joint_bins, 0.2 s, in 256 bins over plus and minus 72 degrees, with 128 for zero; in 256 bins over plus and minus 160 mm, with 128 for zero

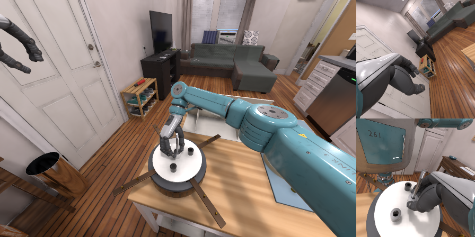R joints 95 -2 -89 46 127 -102 -68, 444 5 167, -34 -27 -90, -63 78 1, 23, tips 15 27 125, 22 65 126, 4 65 125. L joints 130 75 -77 109 78 -82 36, 507 387 463, 34 1 -94, -94 -5 -34, 33, tips 15 -23 124, 21 -71 125, 4 -71 125. Torso joints 258. Base. Head 0 39. Camera 174 0 543, 78 0 -63, 0 -100 0

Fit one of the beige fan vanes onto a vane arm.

128 133 129 135 129 133 135 20 129 136 127 128 126 127 128 128 128 128 128 128 128 128 128 128 87 128 128 128 128 128 128 128 128 128 128 128 128 128 128 128
